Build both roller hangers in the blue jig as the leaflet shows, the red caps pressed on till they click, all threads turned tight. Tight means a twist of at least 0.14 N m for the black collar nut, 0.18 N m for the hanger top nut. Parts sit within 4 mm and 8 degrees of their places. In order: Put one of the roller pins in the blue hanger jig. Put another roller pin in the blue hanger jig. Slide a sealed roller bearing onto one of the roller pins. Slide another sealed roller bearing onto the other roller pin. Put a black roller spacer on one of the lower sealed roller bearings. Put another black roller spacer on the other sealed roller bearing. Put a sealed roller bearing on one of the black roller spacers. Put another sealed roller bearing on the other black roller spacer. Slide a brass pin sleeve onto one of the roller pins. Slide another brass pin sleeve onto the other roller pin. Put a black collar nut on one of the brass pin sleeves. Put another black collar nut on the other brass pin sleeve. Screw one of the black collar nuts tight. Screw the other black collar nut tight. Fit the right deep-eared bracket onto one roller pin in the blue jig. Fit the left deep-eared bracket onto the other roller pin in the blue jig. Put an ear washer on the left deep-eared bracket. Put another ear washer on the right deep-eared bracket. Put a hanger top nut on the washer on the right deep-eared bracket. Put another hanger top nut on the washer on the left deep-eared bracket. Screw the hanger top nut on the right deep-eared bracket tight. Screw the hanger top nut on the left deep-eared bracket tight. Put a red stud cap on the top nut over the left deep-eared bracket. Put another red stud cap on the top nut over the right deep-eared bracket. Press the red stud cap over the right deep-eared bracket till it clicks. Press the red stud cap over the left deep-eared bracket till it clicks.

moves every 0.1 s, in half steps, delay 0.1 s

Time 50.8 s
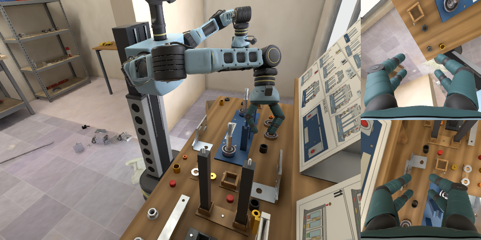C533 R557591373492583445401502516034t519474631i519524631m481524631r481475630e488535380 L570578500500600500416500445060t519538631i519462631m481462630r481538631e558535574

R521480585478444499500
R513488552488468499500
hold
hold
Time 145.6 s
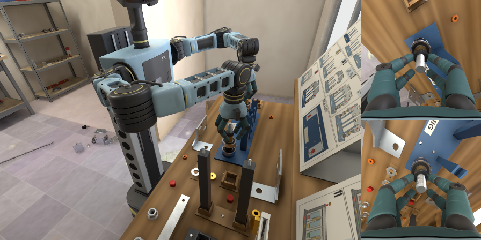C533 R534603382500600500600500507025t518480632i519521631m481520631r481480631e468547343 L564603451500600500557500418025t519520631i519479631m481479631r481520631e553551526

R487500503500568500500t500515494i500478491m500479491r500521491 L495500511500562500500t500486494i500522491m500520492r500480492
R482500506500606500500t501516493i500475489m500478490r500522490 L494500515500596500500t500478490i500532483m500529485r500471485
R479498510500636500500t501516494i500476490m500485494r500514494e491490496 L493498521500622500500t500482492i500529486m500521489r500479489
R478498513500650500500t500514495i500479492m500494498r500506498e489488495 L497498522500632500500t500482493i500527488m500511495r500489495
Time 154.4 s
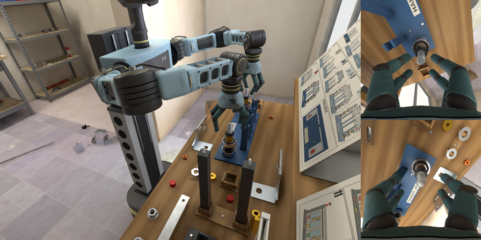C533 R534599391500600500400500502076t519454631i519546631m481545631r481455631e471539347 L572597456500600500440500580038t518526631i519473631m481475630r481526631e552551529

R532430440494516482500 L380482423500480500500
R547452412491524475500 L359508410500474500500e517486420
R558476392489530467500 L349522406500468500500e515486407
R564498381489534460500 L346528403500466500500
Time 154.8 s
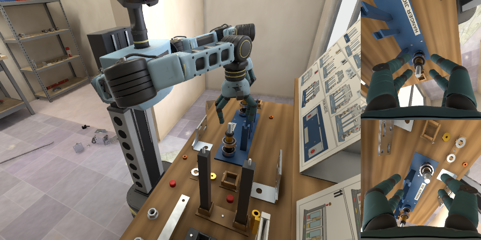C533 R539586383507600497401508509076t519454631i519546631m481546631r481455631e468534347 L556589446501600500433501574038t518526631i519473631m481474630r481526631e554548521

R561528387490534457500 L345532405498464501500m500499501
R554560400491534457500 L345538405498466501500
R541586421493530459500 L353544409498468501500
R527598447494526464500 L362552415498472501500
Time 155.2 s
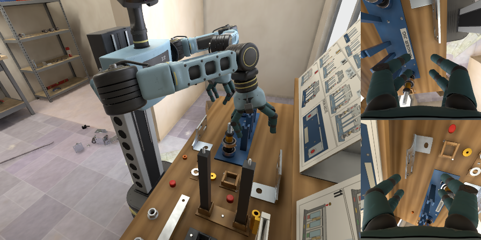C533 R549588364527596488408529526076t519454631i519546631m481546631r481454631e463537343 L531594430501600500420501559038t518526631i519473631m481474631r481526631e555546502

R513594470496520472500 L387558431498478501500
R505578489498512481500 L419558452498484501500
R500554500499506487500 L451548474498490501500
R499530504 L476530488
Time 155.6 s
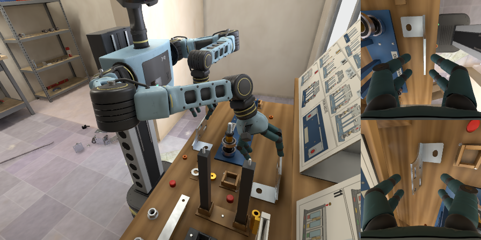C533 R553602357539590481417544536076t519454631i519546631m481546631r481454631e460544340 L513602419501600501413501549038t518526631i519473631m481473631r481526631e551548483

hold
hold
hold
hold
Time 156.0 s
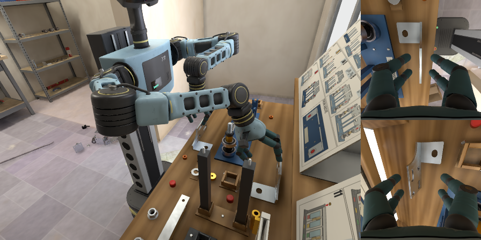C533 R553607357543588480420547537076t519454631i519546631m481546631r481454631e460546339 L509607416501600500411501546038t518526631i519473631m481473631r481526631e550550480

hold
hold
hold
hold
R501496504 L499500504
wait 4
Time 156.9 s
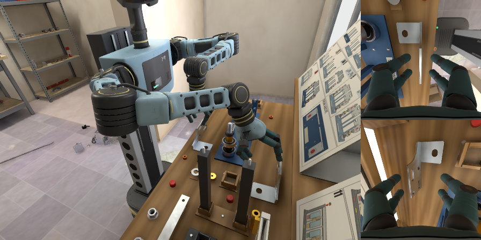C533 R553607357543588480420547537076t519454631i519546631m481546631r481454631e460546339 L509607416501600500411501546038t518526631i519473631m481473631r481526631e550550481

R502506500499500498500 L501504502t500496500i500505500m500506500r500496500
R506514499499500496500 L501512502500498502500
R511528496496500491500e506508501 L501520502t500496500i500505500r500496500
R518538494494500488500 L501526504t500497499i500505498m500506498r500495499
R523540491494500488500 L499528504500500500500t500492498i500514496m500514495r500487496
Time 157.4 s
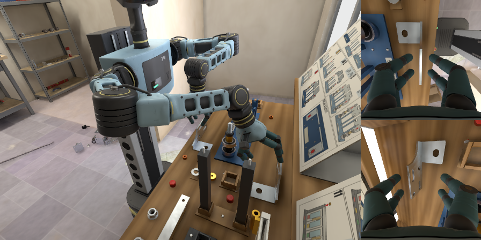C533 R555609357545587480421549536076t519454631i519546631m481546631r481454631e460547339 L509609416500600500411500545029t518523631i519477631m481478631r481522631e550551481

R525538489496500491500 L499530504t500498500i500505499m500504499r500496499
R523534491499500496500 L500530502t500495499i500509498m500508498r500492498
R520532492500500500500 L500530502t500503501i500493502m500492502r500506502
R515526495503500505500 L500530502t500503501i500493502
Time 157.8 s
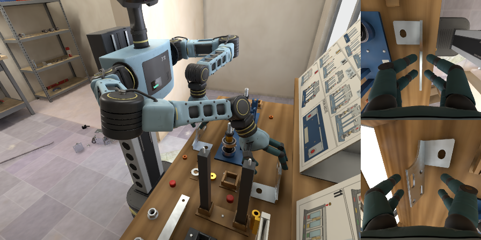C533 R559615355549584478423554535076t519454631i519546631m481546631r481454631e463549340 L509613417500600500411500545016t518518630i519486629m481486629r481515629e550553481

R511524496504500509500 L498528501m500492502r500507502
R507516497507500516500 L497522503
R502512499509500523500 L499518504
R500504502514500530500 L500514502500500500500
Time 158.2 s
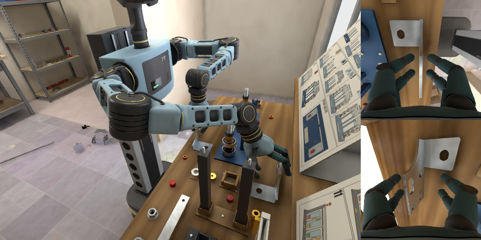C533 R561620353545587480421549536076t519454631i519546631m481546631r481454631e466551342 L509618416500600500411500545025t518521631i519480631m481480631r481520631e550555480

R497500503516500537500 L500510502
R495496505517500541500 L498506501
R494496507519500543500
R494496509517500541500
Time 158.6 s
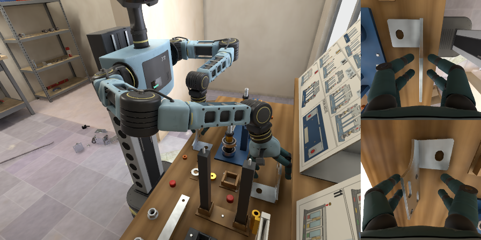C533 R560621353527595487413530540076t519454631i519546631m481546631r481454631e472552345 L509620416500600500411500545025t518521631i519479631m481479631r481521631e550556480

R494498509516500537500
R494498507514500530500 L500500502
R497496503511500523500
R497498503
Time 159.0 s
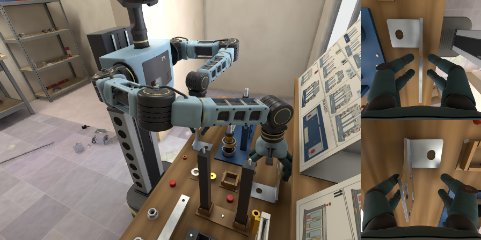C533 R559621354506600497409507542076t519454631i519546631m481546631r481454631e480553352 L509620417500600500411500545025t518521631i519479631m481479631r481521631e550556480

R498498501503500507500
hold
hold
R498498501
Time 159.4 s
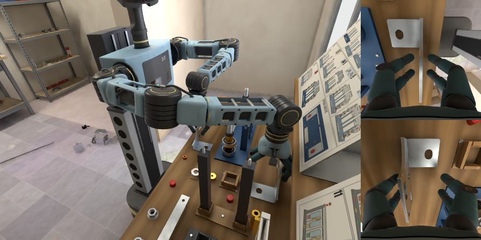C533 R559621355500600500409500542076t519454631i519546631m481546631r481454631e483554354 L509620417500600500411500545025t518521631i519479631m481479631r481521631e550556480

hold
Rt500513501i500488500m500489500r500511500
hold
Rt500512500i500488500m500489500r500511500
Rt500497500i500488500m500488500r500497500
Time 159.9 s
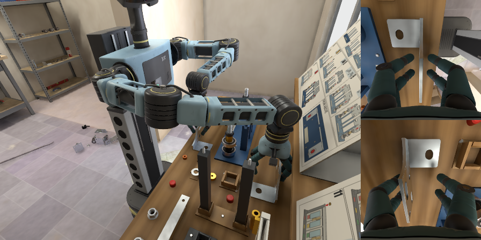C533 R559621355500600500409500542061t519461632i519539631m481539631r481460632e483554354 L509620417500600500411500545025t518521631i519479631m481479631r481521631e550556480

Ri500488500m500488500
Ri500488500m500488500
Ri500487500m500487500
Rt500506499i500493498m500492498r500509499
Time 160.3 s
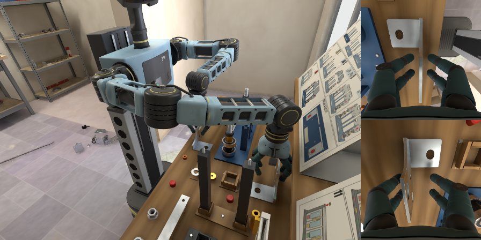C533 R559621355500600500409500542050t519459632i519526631m481526632r481459632e483554354 L509620417500600500411500545025t518521631i519479631m481479631r481521631e550556480

Rt500520497i500479491m500478491r500529495
Rt500508500i500496500m500496500r500508500
Rt500502500i500499500m500499500r500504499
Rt500508498i500489496m500489496r500515496
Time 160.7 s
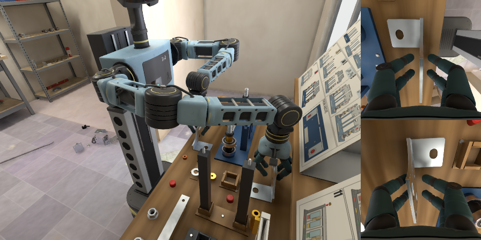C533 R559621355500600500409500542024t519471631i519511628m481511628r481472631e483554354 L509621416500600500411500545025t518521631i519479631m481479631r481521631e550556480

Rt500526491i500469481m500469481r500536484
Rt500529489i500464476m500464476r500541480
Rt500523491i500474483m500473482
Ri500478485m500473481r500531483
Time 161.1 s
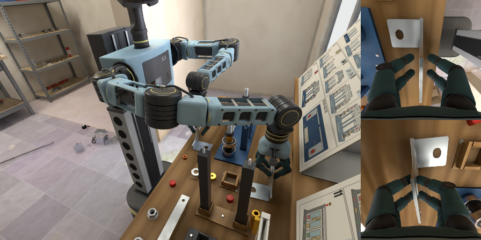C533 R559621355500600500409500542000t519481628i519497623m481500624r481484628e483554354 L509621416500600500411500545025t518521631i519479631m481479631r481521631e550556480

hold
Ri500478484
Rt500519492i500479485m500475481r500530484
Rt500518493i500480486m500477483r500528485
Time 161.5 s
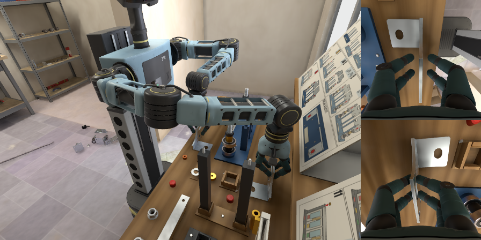C533 R559620355500600500409500542000t519481628i519497624m481499625r481484629e482554354 L509620417500600500411500545025t518521631i519479631m481479631r481521631e550556480

Rt500517493i500482487m500478484r500527486
Rt500516494i500483488m500479485r500526487
Rt500512496i500487492m500484490r500520491
Rt500504499i500495498m500494497r500507498
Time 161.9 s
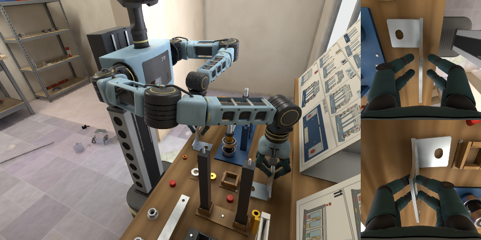C533 R559620355500600500409500542000t519481629i519496624m481499625r481483629e482554354 L509620417500600500411500545025t518521631i519479631m481479631r481521631e550556480

R495500503t500499500i500501500m500501500r500499500
hold
R493500504
R493500504
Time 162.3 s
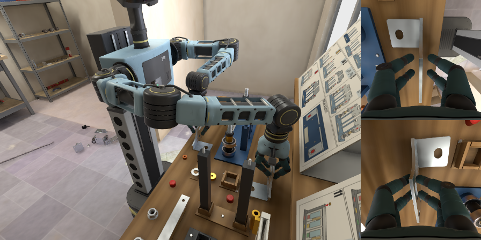C533 R558620355500600500409500542003t519479629i519498625m481501626r481481629e482554354 L509620417500600500411500545025t518521631i519479631m481479631r481521631e550556480

R493500504
R493500504
R493500504
R493500504t500502499m500498499
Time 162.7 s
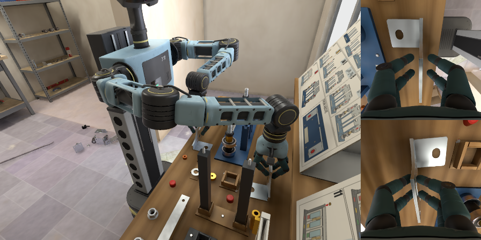C533 R557620355500600500409500542004t519479629i519499625m481501626r481481629e481554353 L509620417500600500411500545025t518521631i519479631m481479631r481521631e550556480

R493500504i500498499r500502499
R495498503
R500498502m500498499
R504498499
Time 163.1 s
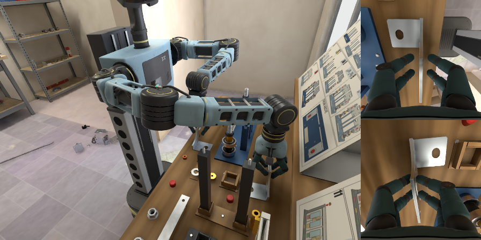C533 R557621355500600500409500542003t519479629i519498625m481501626r481481629e481554352 L509620417500600500411500545025t518521631i519479631m481479631r481521631e550556480

R509498498t500503500i500498499m500497499
R509498498
R509500498r500502500
Rm500497498
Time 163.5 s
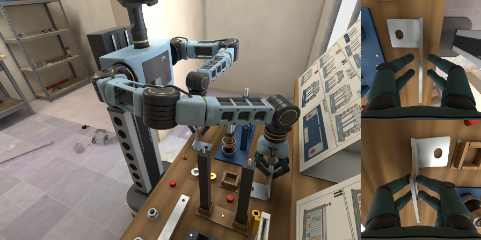C533 R558620355500600500409500542003t519479629i519498625m481501626r481481629e482554354 L509620417500600500411500545025t518521631i519479631m481479631r481521631e550556480

Rt500502499r500503499
Ri500497499m500497498r500503499
hold
Ri500497498
hold
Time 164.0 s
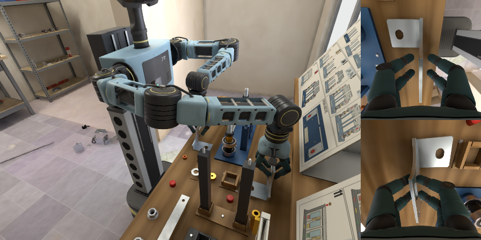C533 R559621355500600500409500542002t519480629i519498625m481500625r481482629e483554354 L509620417500600500411500545025t518521631i519479631m481479631r481521631e550556480

Rt500494500i500515502m500514502r500495500
Rt500491501i500526505m500524504r500491501
Rt500491502i500531505m500528504r500490502
Rt500498502i500520504m500521503r500496502
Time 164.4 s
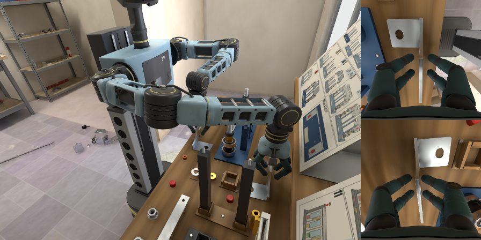C533 R559621355500600500409500542018t519475629i519509627m481511627r481478629e483554354 L509620417500600500411500545025t518521631i519479631m481479631r481521631e550556480

R500498502500498500500t500502501i500508502m500508502
R500496500500496500500i500501501m500500501
R500498500500492500500
R502498500500492500500
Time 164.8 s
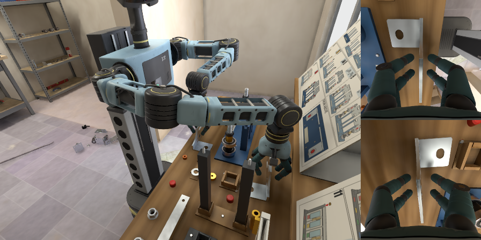C533 R559621354500600500409500541038t519473631i519527631m481528631r481474631e483554355 L509620417500600500411500545025t518521631i519479631m481479631r481521631e550556480

R502498500500492500500
hold
hold
hold
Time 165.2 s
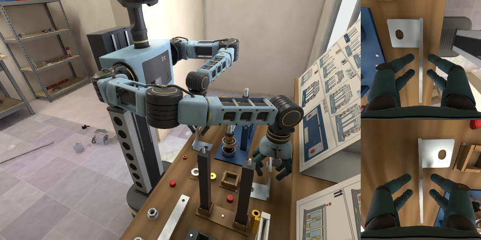C533 R559621354500600500407500537037t519474631i519527631m481526631r481474631e483555355 L509620417500600500411500545025t518521631i519479631m481479631r481521631e550556480

hold
Rt500505500i500496500m500496500r500505500 Lt500496500i500505500m500505500r500496500
hold
Rt500505500i500496500m500496500r500505500 Lt500496500r500496500
Rt500505500i500496500m500496500r500505500 Lt500496500i500505500m500505500r500496500
Rt500505500i500496500m500496500r500505500 Lt500496500i500505500m500505500r500496500
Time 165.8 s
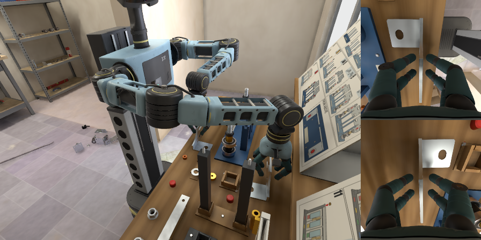C533 R559621354500600500407500537028t519478631i519523631m481523631r481478631e483555355 L509620417500600500411500545018t518517631i519483631m481483631r481517631e550556480

Rt500505500m500496500r500505500 Lt500496500r500496500
Rt500505500i500496500m500496500r500505500 Lt500496500i500505500m500505500r500496500
Rt500505500m500496500r500505500 Lt500496500i500505500m500505500r500496500
Rt500505500i500496500m500496500r500505500 Lt500496500i500505500m500505500r500496500
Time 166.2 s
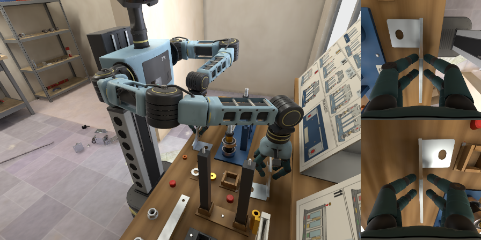C533 R559621354500600500407500537018t519484631i519519631m481518631r481484631e483555355 L509620417500600500411500545008t518512631i519488631m481488631r481513631e550556480

Rt500505500i500496500m500496500r500505500 Lt500496500i500500501m500502500r500496500
Rt500505500i500496501m500496501r500505500 Lt500501500i500499500m500499500r500496500
Rt500505500i500496501m500496501r500505500 Lt500495498i500510496m500510496r500492497
Rt500500499i500496500m500496500r500505500 Lt500484492i500527485m500526486r500478488
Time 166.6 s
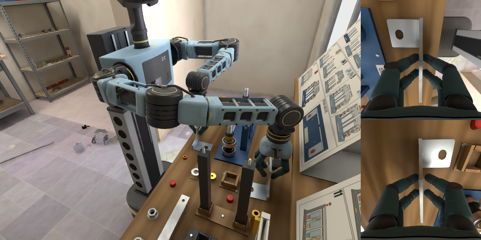C533 R559621354500600500407500537009t519490631i519515631m481514631r481489631e483555355 L509620416500600500411500545004t518510631i519490632m481490632r481510631e550556480

Rt500499500i500495500m500495500r500501500 Lt500475485i500537473m500537473r500466475
Ri500495500m500499500 Lt500474483i500538470m500539470r500463471
Ri500497500 Lm500538470
Rt500510495i500485492m500484492r500518491
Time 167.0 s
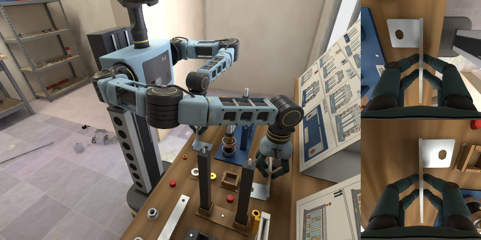C533 R559621354500600500407500537004t519490631i519511631m481511632r481491632e483555355 L509621416500600500411500545000t518508630i519492631m481492631r481508630e550556480

Rt500521488i500471481m500469480r500532479
Rt500527482i500462470m500461470r500540468
Rt500525484i500463471r500539469
R495492503 L500484502
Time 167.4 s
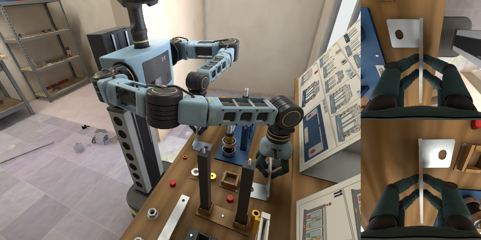C533 R559621354500600501407500537000t519493629i519508630m481509630r481493631e483555355 L509621416500600500411500545000t518508630i519493631m481493631r481508630e550556480

R493482504 L500462502500496500500
R490472506 L500426502500478500500e501458506
R488464507e493478494 L499388504500444500500e498442508
R486460507 L503360507500410500500
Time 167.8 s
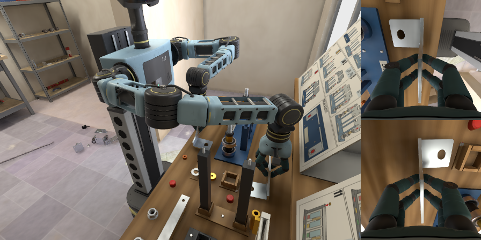C533 R559619354500600501407500537000t519493629i519508630m481509630r481493631e482554354 L510614416500600500408500539000t518507630i519492631m481492631r481508630e550554480

R486456507 L514350509500384500500
R486452509 L530358513500370498500
R483444510 L547374519500362498500
R478428513500502500500 L564396525500360498500
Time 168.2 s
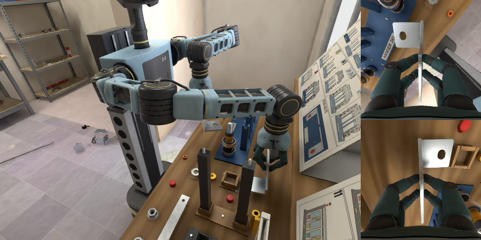C533 R557612355500600500407500537000t519493629i519508630m481509630r481493631e480550353 L513592417499600500403500478000t518507630i519492631m481492631r481508630e550542483

R473406518500504500500 L579416531499358498500
R467386527500506502500 L591436533499358498500
R463372537500508502500 L598454537500360498500e504474563
R463370553500508502500 L604470538500360500500e503478560
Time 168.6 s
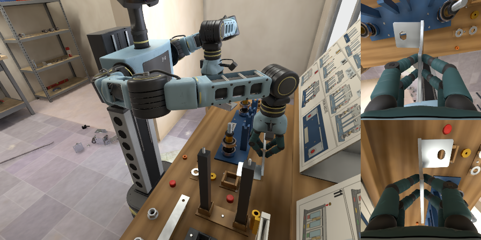C533 R554601357501600500408500539000t519493629i519508630m481509630r481493631e477544350 L524580421500600500440500420000t518507630i519492631m481492631r481508630e550535492

R466376574500508502500 L608482539500360498500e501484558
R475398599500508502500 L614490541500360498500e500490553
R486430622500510502500 L619494544500360498500e501496548
R495460630500508500500 L625498545500364498500e501500541
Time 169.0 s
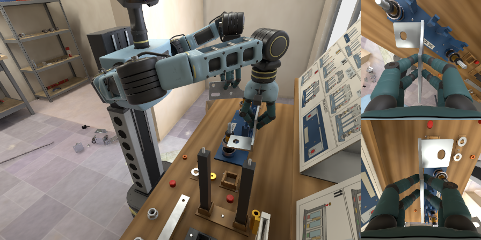C533 R549581368500600500410500543000t519493629i519508630m481509630r481493631e474535351 L541576426499600500514500401000t518507630i519492631m481492631r481508630e551532502

R499484627500506500500 L631500547500370498500e501502533
R502496607500504500500 L622504542500390498500t500476485i500538469e501504523
R500504582502504500500t500523486 L599506535500418498500e503508515
R498506553 L566508524500448498500e503506505
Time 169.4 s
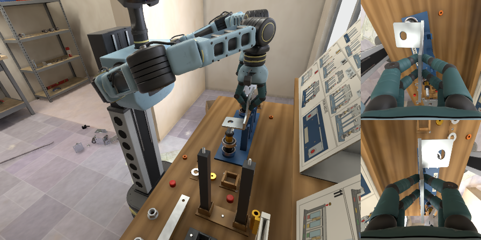C533 R550577389501600499412501547000t519493629i519508630m481509630r481493631e479531357 L565577434499600499580500440000t518507630i519492631m481492631r481508630e551532509

L534504514
R495500511
L501498502500496498500
L498496500
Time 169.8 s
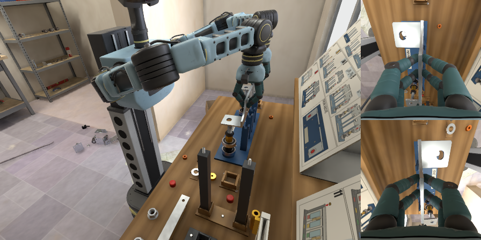C533 R550579394501600500412500548000t519493629i519508630m481509630r481493631e481531360 L571578436499600500589500455000t518507630i519492631m481492631r481508630e552533510

hold
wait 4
R494494499
hold
hold
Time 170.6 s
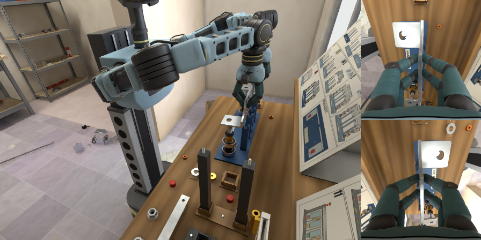C533 R550579394500600501412500547000t519493629i519508630m481509630r481493631e481531359 L571578436500600500589500455000t518507630i519492631m481492631r481508630e552533510

R494496499500500502500
hold
R496496501
hold
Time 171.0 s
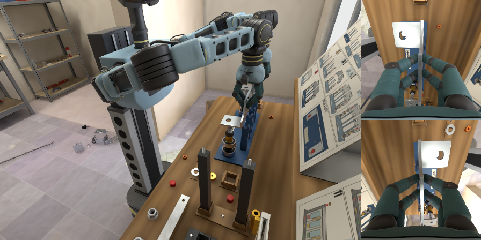C533 R549579394500600500412500548000t519493629i519508630m481509630r481493631e481531359 L571578436500600500589500455000t518507630i519492631m481492631r481508630e552533510

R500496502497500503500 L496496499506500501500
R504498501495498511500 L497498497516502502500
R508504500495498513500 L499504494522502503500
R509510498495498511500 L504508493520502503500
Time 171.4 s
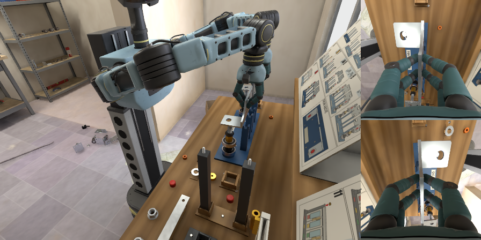C533 R550579394496600499412497547000t519493629i519508630m481509630r481493631e482531361 L571579436499600504589503455000t518507630i519492631m481492631r481508630e551533508

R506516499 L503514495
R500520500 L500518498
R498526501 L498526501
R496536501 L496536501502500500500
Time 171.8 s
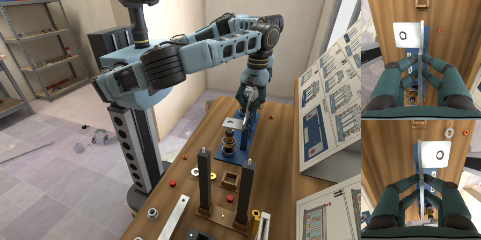C533 R551582393493600498412495547000t519493629i519508630m481509630r481493631e485533364 L572581435498599511589507454000t518507630i519492631m481492631r481508630e552533502

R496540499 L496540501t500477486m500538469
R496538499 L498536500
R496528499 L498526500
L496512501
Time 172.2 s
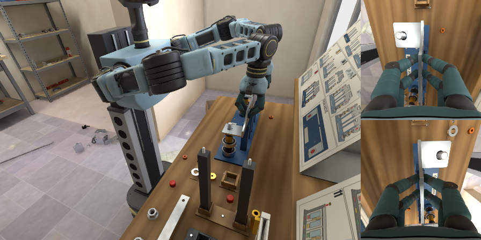C533 R551590393493600497412495547000t519493629i519508630m481509630r481493631e485535362 L572589435498599512589508455000t518507630i519492631m481492631r481508630e552536502

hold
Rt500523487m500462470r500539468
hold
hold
